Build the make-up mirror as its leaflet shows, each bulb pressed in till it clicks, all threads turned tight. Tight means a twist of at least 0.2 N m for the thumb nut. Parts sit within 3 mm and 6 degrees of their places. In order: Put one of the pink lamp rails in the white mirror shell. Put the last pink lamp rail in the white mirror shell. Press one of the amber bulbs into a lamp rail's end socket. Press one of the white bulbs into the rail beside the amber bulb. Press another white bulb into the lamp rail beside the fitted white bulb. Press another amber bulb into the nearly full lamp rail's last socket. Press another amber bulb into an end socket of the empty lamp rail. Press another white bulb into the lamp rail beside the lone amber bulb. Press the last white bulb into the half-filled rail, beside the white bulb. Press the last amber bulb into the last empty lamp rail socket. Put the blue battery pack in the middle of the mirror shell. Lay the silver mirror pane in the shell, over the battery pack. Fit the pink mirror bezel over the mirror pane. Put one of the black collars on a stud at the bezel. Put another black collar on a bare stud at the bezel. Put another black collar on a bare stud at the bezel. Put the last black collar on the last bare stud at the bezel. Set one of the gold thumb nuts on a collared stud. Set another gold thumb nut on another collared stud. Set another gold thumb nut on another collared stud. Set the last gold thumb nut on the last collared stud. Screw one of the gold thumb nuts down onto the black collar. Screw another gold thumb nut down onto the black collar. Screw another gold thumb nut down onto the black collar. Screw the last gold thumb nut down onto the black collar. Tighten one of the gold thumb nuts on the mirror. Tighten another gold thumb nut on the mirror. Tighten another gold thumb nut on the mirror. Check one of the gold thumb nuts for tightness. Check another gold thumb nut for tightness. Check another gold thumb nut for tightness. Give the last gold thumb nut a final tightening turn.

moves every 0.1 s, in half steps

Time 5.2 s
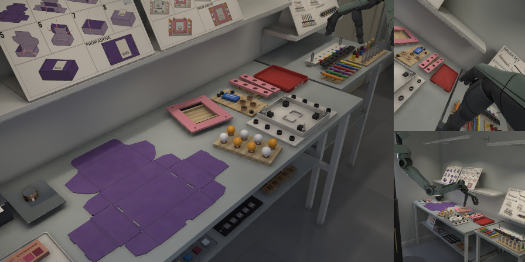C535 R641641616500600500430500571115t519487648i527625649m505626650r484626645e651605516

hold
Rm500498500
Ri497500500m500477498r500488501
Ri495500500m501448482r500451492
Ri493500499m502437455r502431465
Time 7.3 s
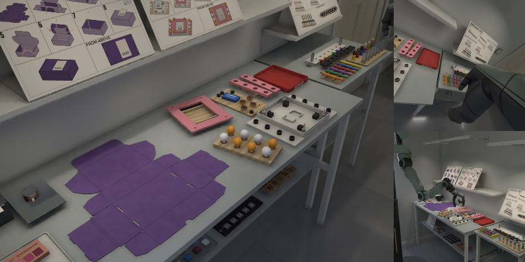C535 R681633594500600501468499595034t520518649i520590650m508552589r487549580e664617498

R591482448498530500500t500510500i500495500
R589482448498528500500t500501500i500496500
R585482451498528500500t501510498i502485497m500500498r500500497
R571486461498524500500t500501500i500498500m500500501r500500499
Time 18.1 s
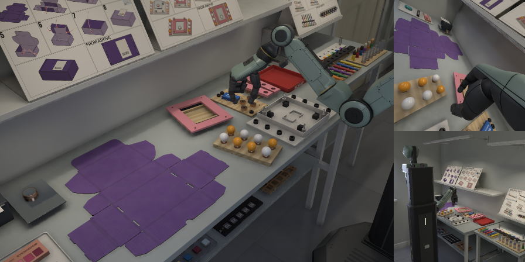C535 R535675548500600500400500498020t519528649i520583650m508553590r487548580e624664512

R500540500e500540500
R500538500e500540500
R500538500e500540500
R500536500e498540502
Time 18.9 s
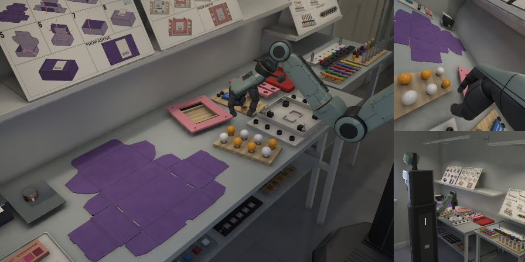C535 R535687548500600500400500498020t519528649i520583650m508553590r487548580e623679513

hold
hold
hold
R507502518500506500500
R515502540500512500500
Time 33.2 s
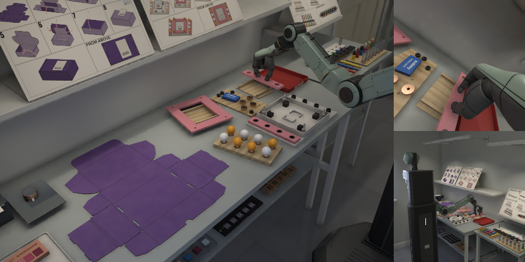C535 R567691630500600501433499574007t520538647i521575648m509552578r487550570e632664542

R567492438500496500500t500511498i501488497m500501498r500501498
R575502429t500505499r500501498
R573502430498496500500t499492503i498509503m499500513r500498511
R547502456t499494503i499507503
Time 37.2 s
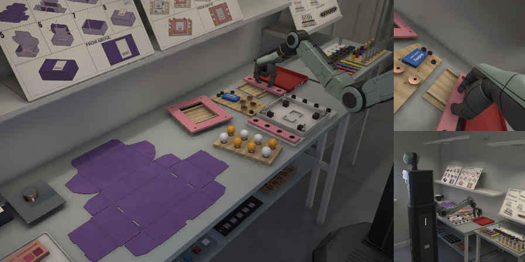C535 R568699629499600500431499572019t520530649i520582650m508552590r487548580e635668540

hold
Rt500505500i500496500
Rt500503499i500498499
R500504500t501508498i501493498m500500497r500501497
Rt501512497i502488497m500499496r500500496
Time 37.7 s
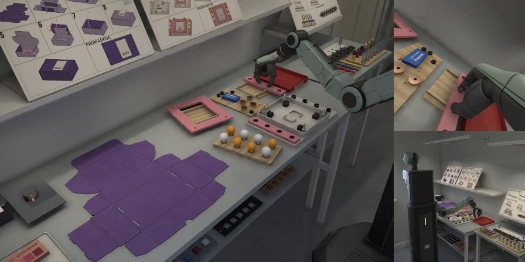C535 R568699629499600500431500572016t519531649i520580650m508552589r487549579e635668540

Rt501513497m500500496
R500500500t501513497m500500496r500500497
R500490500m500500496r500500497
R502476498m500500496r500500497
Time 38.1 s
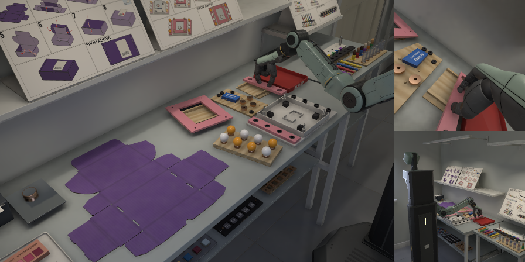C535 R568699628499600500430500572014t519532648i521579650m508552583r487549574e635668540

R517460485500498500500m500500496r500501497
R535456468m500500496r500501497
R555470447
R570488432500498500500m500501497r500501497
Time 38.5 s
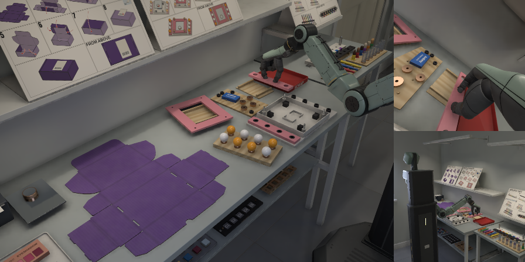C535 R575691622499600500430499571014t519532648i521579650m508552579r487549571e638672537

R578500425
R580502426
R580500426498498498500m500501499r500501498
R580500426
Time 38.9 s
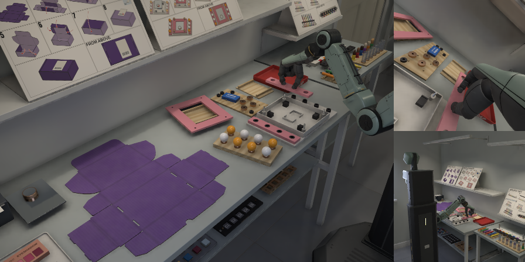C535 R592691606499600502429498571015t519532648i521579650m508553576r487551568e649684524

R575500429
R570502434
R555502449498498500500
R537500464
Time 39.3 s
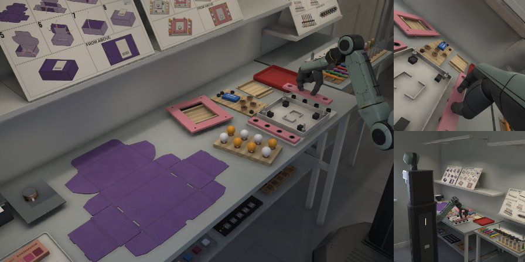C535 R607691593498600502429497570015t519532648i521579650m508554576r487551567e657690513

R518500483
R505500495
hold
R500500500498500498500
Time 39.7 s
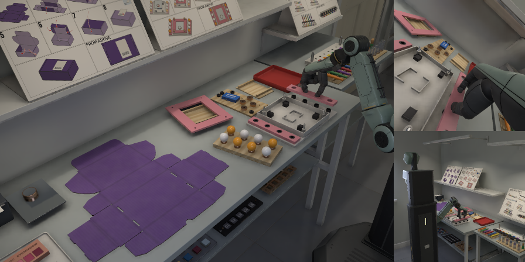C535 R610691590499600501428498570015t519532648i521579650m508554576r487551567e659691512

R500500500
hold
hold
R503516496
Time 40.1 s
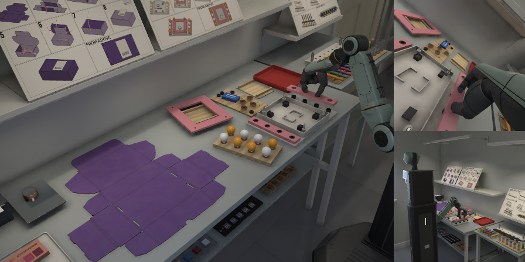C535 R610691590500600501428499570015t519532648i521579650m508554576r487551567e658691513

R503530494502502500500
R503534494
R500528498500502500500
R500516500
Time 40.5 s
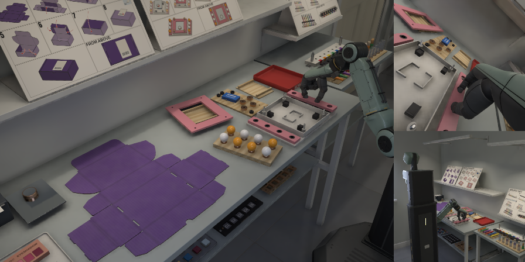C535 R610697590500600501429499571015t519532648i521579650m508554576r487551567e660693508

hold
Rt502512497
hold
R500500500
hold
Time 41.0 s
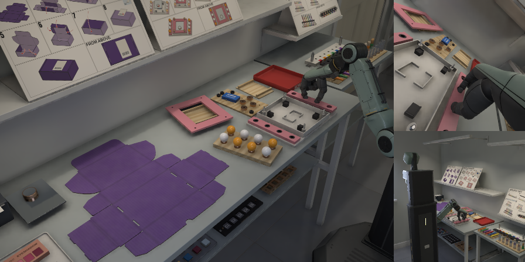C535 R610698590500600501429499571015t520532648i521579650m508554576r487551567e660693508

hold
hold
Rt502510498i501490498
Rt501504499i501496499
Rt500499500i501500500
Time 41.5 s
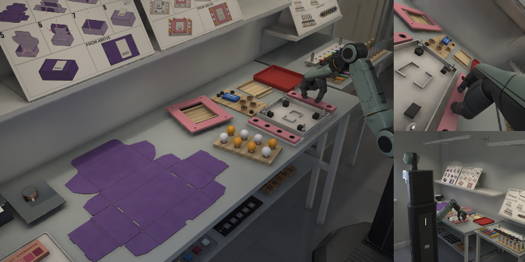C535 R610698590500600501429499571016t520532648i521580650m508554576r487551567e660693508

Ri500501500
Rt500499500
Rt500499500i499500500
Rt500498500i500501500
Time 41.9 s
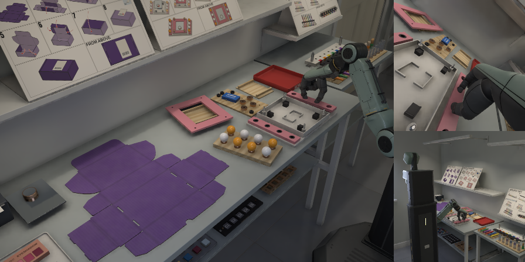C535 R610698590500600501429499571018t520531648i520582650m508554576r487551567e660693508

Rt500498500
Rt500498500
Rt500498500
hold
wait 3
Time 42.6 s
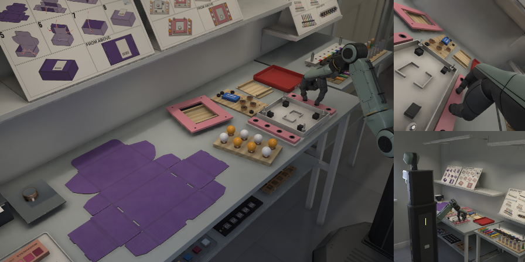C535 R610698590500600501429499571020t519529648i521583650m508554576r487551567e660693508

R500484500t501497500i500502499
R499466496t501496500
R487450481502502502500t500498500i499503500m500499504r500499504
R473444462504504503500m500500507r500497507
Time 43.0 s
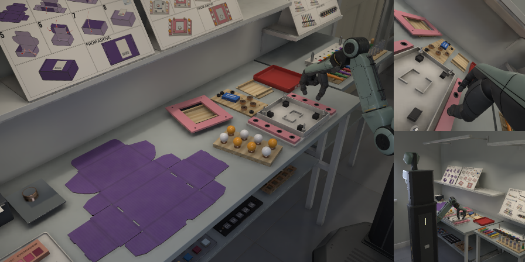C535 R608690587499600502430497572025t520526648i520585650m508553578r487550569e659692510

R457462439506508503500m500500507r500497508
R444484420507510505500i500501500m500500507r500499507
R440498411507512505500m500498505r500500505
R439500413505512505500m500499505r500500503
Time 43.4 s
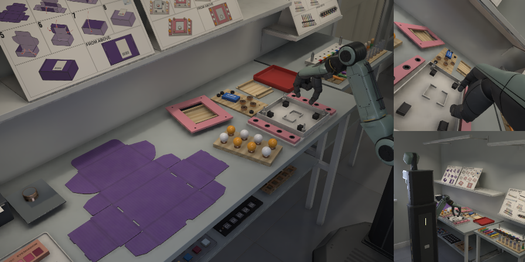C535 R596686570496600508437491577025t520526648i520587650m508552587r487548578e657694500

R443502418505510505500m500500503r500500502
R444502420507510505500
R446500422507510505500
R446500422505508505500
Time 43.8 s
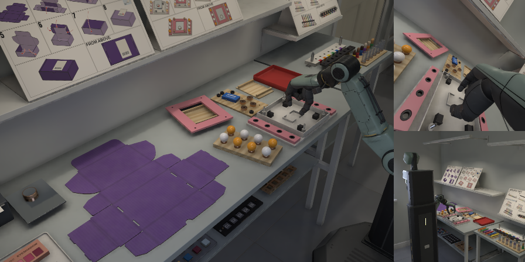C535 R584686552493599514444484581025t520526648i520587650m508552589r487548579e657696489

R447502425505508505500
R447500425505510505500
R447500425505510505500
R446502422505510505500
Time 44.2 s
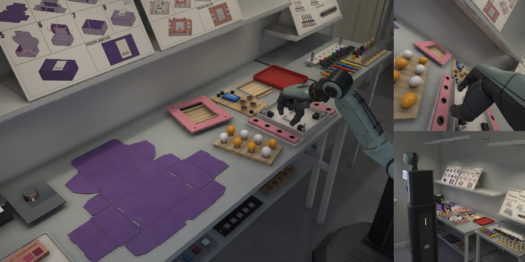C535 R573686535491598519451478584025t520526648i520587650m508552589r487548579e656696483

R444502422505508505500
R444500422505508505500
R447500427505510505500
R458502441504508503500
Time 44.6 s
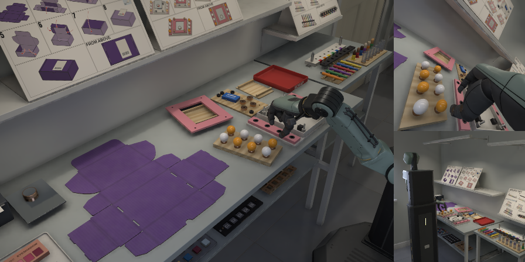C535 R561686519489596525458472587025t520526648i520587650m508552589r487548579e650696479

R471500460502504502500
R487500481
hold
hold
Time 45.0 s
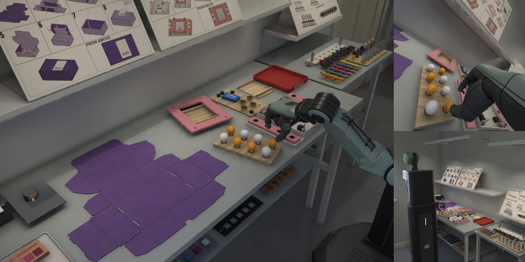C535 R559686515488596526460472587025t520526648i520587650m508552589r487548579e647695477

hold
hold
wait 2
R500512500
R500526500
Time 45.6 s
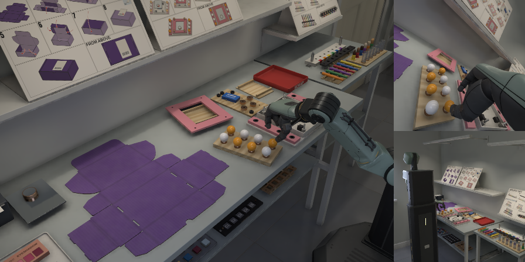C535 R559687515488596525459472587025t520526648i520587650m508552589r487548579e648695477

R502536500
R502540500
R502534500
R500524500
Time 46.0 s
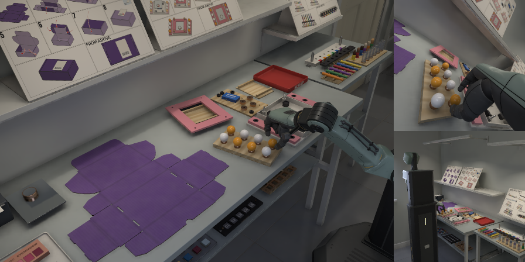C535 R559695515488596525459472587025t520526648i520587650m508552589r487548579e653696477

R500514498
hold
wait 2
Rt500502500i500498500
Rt500504500i500496500
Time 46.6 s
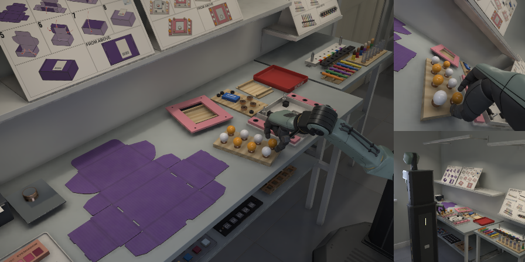C535 R559697515488596525459472587024t520526648i520587650m508552589r487548579e655696477

hold
Rt500503500i500496500
Rt499502500i500496500
Rt499502500i500496500
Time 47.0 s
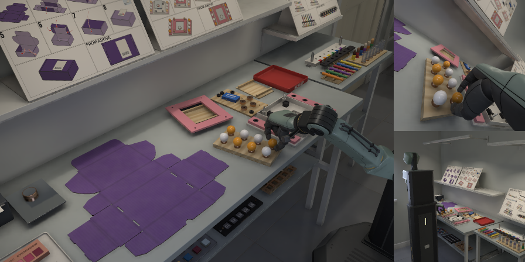C535 R559697515488596525459472587018t520530648i520582650m508552589r487548579e654696477

Rt499503500i500496500
Ri500496500
Rt500503500i500496500
Rt501503500i501496499
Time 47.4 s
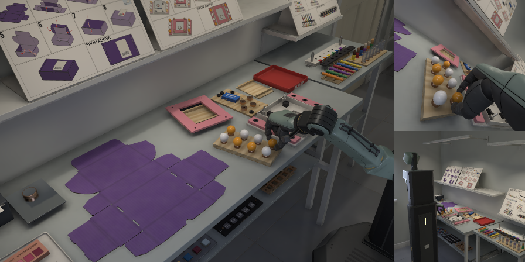C535 R559697515488596525459472587014t519532648i520578650m508552589r487548579e654696477

Rt502513497i502486496m500500498r500500497
Rt503523493i504477492m500500496r500500496
R500494500t503526491i504475491
R500482500t502527491i504474491m500500496r500500497
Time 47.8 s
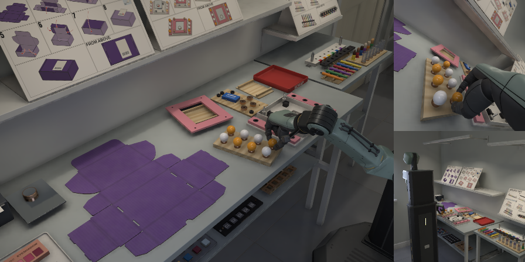C535 R559696515488596525459472587011t519534648i521576650m508553586r487548576e654696477

R503468507m500500496r500500497
R509458518500504500500t503526492m500500496r500500497
R518464542500510500500m500500496r500501497
R528480568500516500500m500500496r500501497
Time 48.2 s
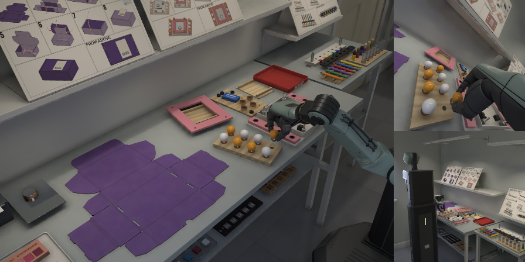C535 R561689520489596526462472588011t519534648i521576650m508553581r487549572e650695478

R536494586500520500500
R539500591500522500500m500501497r500501497
R541500593500522498500
R539500593502522498500
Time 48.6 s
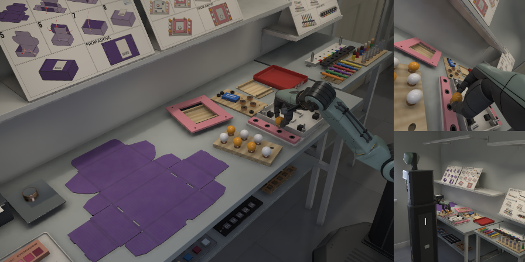C535 R569688540493596526476473593011t519534648i521576650m508554577r487550569e649695483

R539500593502522500500r500502499
R539500591502522500500
R541500593502522500500
R539500593502522498500
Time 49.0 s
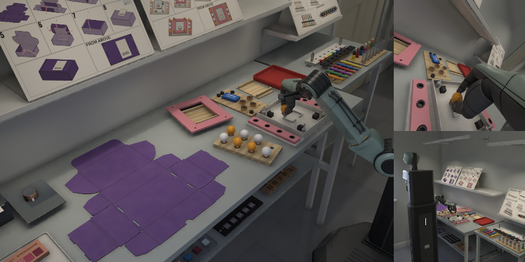C535 R578688560497596527492473596011t519534648i521576650m508554576r487552567e648694489

R539500593502522498500
R539500593502522500500
R539500593502522500500
R539500593502522500500
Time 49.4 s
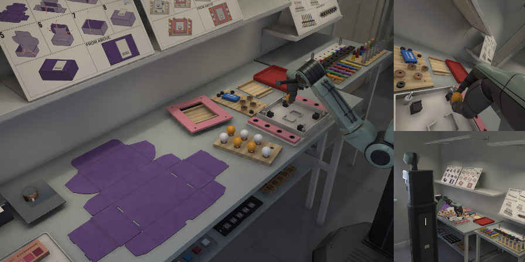C535 R586688581502596527508473596011t519534648i521576650m508554576r487552567e644692497

R539500591502522498500
R537500584502520498500
R531500571502516500500
R522500553502512500500
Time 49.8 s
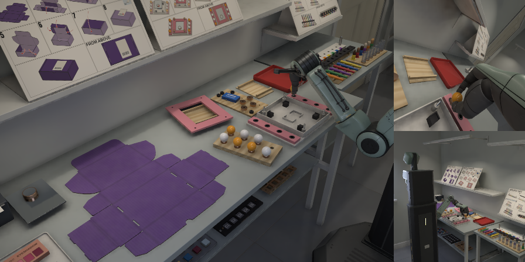C535 R594688599506596526522473594011t519534648i521576650m508554576r487552567e641689506

R512500531502508500500
R504500511
Rt505526491m500500499
R500500500
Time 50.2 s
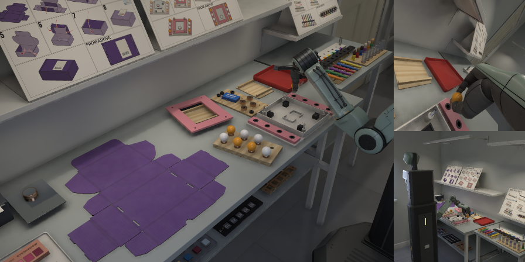C535 R596688603507596527525472593011t519534648i521576650m508554576r487552567e640688508

hold
hold
hold
hold
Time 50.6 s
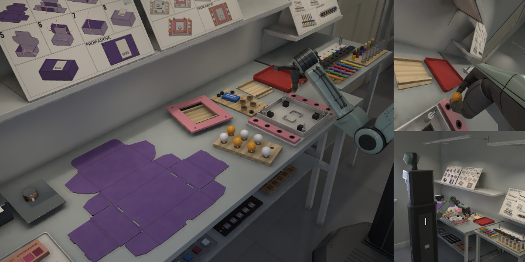C535 R596688603507596527525472593011t520535648i521576650m508554575r487552567e640688508

R502512500
R502522500
R502524500
R500520500
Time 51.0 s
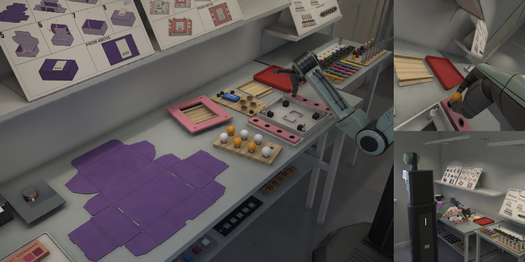C535 R596692604507596527525472593011t520535648i521576650m508554575r487552567e642689507

R500512500
hold
hold
R500500500
R500504500
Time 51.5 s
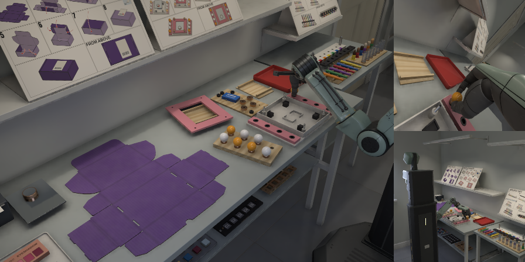C535 R596693604507596527525472593011t520535648i521576650m508554575r487552567e642689507

R500508500
R500510500t502526491
R502512500
R502516500500500500500
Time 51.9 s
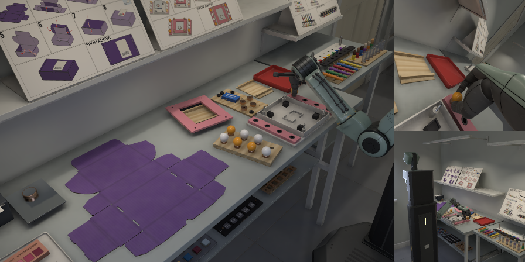C535 R596694604506596528525472593011t520535648i521576650m508554575r487552567e643689506

R502520502
R500522502
R502524500
R502524502
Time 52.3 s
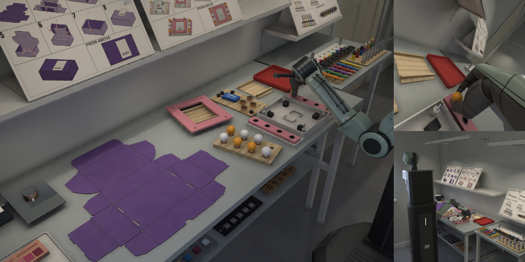C535 R596695603506596529525471592011t520535648i521577650m508554575r487552567e643690506

hold
R500502502498500500500
hold
hold
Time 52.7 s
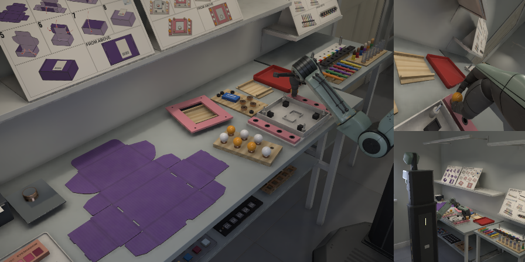C535 R596694604506596528525471592011t519534648i521576650m508554575r487552567e643690506

hold
hold
hold
R500500502500500500500
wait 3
R500502502t502518496i503483495
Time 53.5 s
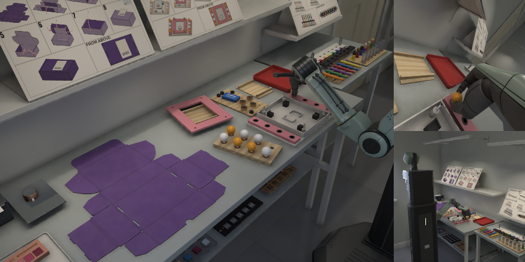C535 R596694604506596528525471592012t519534648i521576650m508554575r487552567e643690506

R500504502498500500500t500504499i500496499
R502504502t500499500i500501500
hold
Ri500501500
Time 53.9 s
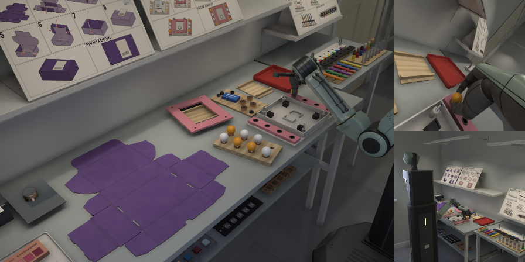C535 R596695604506596528525472593015t519531648i521577650m508554575r487552567e643689506

Rt500500499i500501500
Rt500497500i499504500
Rt500493500i499508500m500499505r500498504
Rt500493501m500499507r500497507
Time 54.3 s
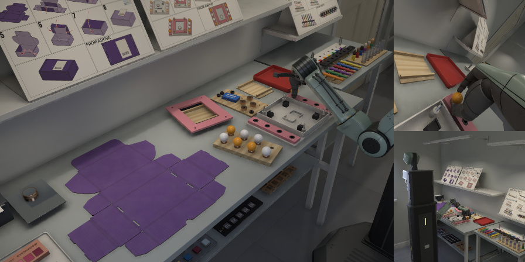C535 R596695604506596527525472593022t519527648i520584650m508553578r487551570e643690506

Rt500497501m500501508r500497508
Ri500502500m500500507r500499507
Rm500500503r500500505
Rm500500503r500500503
